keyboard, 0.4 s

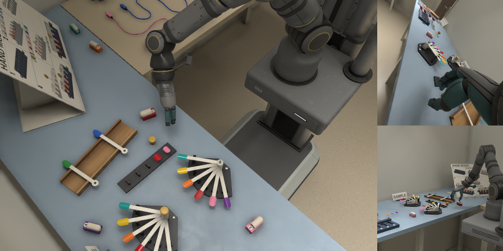R -43 856 578, 1 100 -5, 9 -5 -99, 31, tips 12 17 104, 17 61 105, 3 61 105. Base. Camera 1717, 1 84 54, 100 -1 0

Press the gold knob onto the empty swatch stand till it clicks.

> a39 r1 s34 e9 x1
